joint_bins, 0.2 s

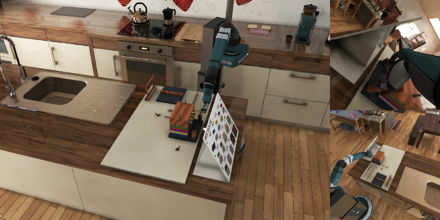R joints 79 51 70 13 -8, 216 -734 131, -5 -16 -99, 30 -94 14, 13, tips 17 27 106, 18 66 107, 6 44 74. Torso joints 718. Base. Camera 844 -2084 1227, -45 67 -59, 83 55 -2

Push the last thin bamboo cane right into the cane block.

134 130 124 131 128 35 128 128 128 128 128 128 128 128 128 128 128 128 128
